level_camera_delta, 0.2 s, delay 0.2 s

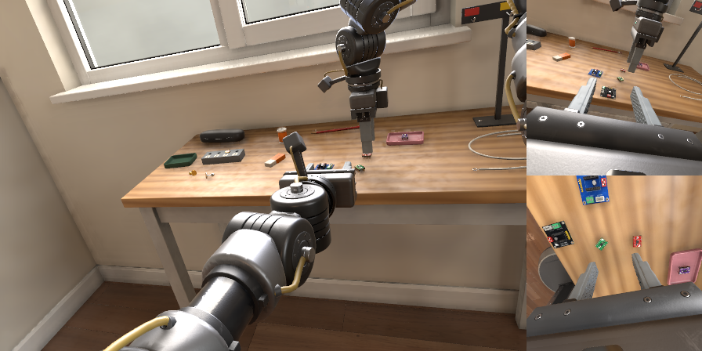R 170 323 747, 0 100 0, 33 0 94, 56. L 59 293 586, 30 17 94, 95 0 -31, 56. Camera 386, -9 43 90, 98 20 0

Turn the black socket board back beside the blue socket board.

R430507436500498501500 L500500500
